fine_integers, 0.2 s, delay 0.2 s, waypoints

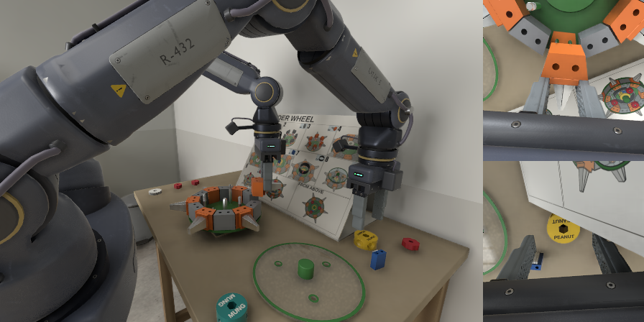R 620 -236 63, 0 0 -100, 100 5 0, 65. L 497 -35 104, 0 0 -100, 43 90 0, 29. Base. Camera 175 -487 300, 47 85 -24, 87 -49 -2
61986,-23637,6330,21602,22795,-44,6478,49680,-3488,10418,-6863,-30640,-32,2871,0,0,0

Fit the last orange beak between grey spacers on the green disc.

61975,-23557,6316,21601,22795,-51,6478,49542,-3817,10196,-7124,-30588,115,0,3,2,0
